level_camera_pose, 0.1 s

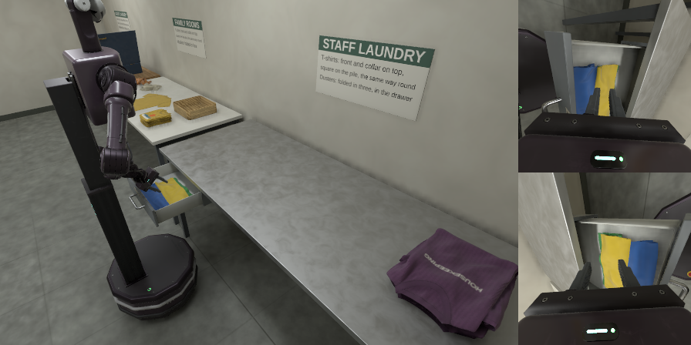R -534 854 1244, 44 76 48, -59 64 -48, 50. L -747 872 1435, 59 73 35, 57 -68 46, 16. Base. Camera 1693, -2 54 84, 100 4 0
R367714561544576548441564452050 L313718609559573535557432546016 B500500500

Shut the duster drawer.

R367712559 L308718606560571536557430543011
